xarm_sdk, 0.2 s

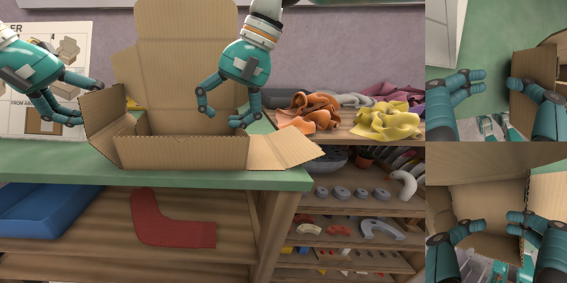R 511 -16 918, 12 36 -93, -1 -93 -36, 29, tips 0 -24 129, 12 23 131, -12 23 131. L 524 252 925, 42 -36 -83, 1 -92 40, 30, tips 0 24 129, 12 -23 131, -12 -23 131. Base. Head 0 29. Camera 197 0 1039, 88 0 -48, 0 -100 0
right.set_servo_cartesian([510.6, -15.8, 918.0, -158.9, -6.1, -2.8])
right.set_gripper_position(198)
right.move_thumb(0.0, -23.8, 129.1)
right.move_index(11.5, 22.9, 130.7)
right.move_middle(-11.5, 22.5, 130.7)
left.set_servo_cartesian([524.3, 252.2, 925.4, 154.3, -22.3, 10.7])
left.set_gripper_position(200)
left.move_thumb(0.0, 23.9, 129.1)
left.move_index(11.5, -22.6, 130.7)
left.move_middle(-11.5, -23.0, 130.6)
base.move(0.0, 0.0, 0.0)
head.move(0.0, 28.5)

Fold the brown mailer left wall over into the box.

right.set_servo_cartesian([510.7, -16.3, 910.1, -158.1, -5.6, -2.7])
right.set_gripper_position(217)
right.move_thumb(0.0, -24.1, 130.0)
right.move_index(11.5, 26.2, 132.2)
right.move_middle(-11.5, 25.0, 132.2)
left.set_servo_cartesian([527.6, 220.3, 933.5, 154.0, -23.8, 11.3])
left.set_gripper_position(202)
left.move_index(11.5, -22.4, 130.6)
left.move_middle(-11.5, -23.1, 130.5)
base.move(-0.1, 0.0, 0.0)
